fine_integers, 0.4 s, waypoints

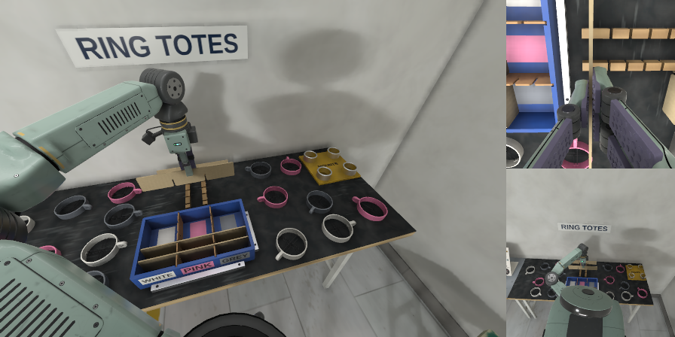R 713 72 173, 1 -1 -100, 100 3 1, 2. Base. Head -13 40. Camera 239 -19 550, 75 -17 -64, -22 -97 0
71321,7235,17257,21750,22383,2,195,0,0,0,-2262,6994

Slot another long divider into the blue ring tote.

59609,6793,16094,21669,22348,-373,1,8,2,0,-2262,6994
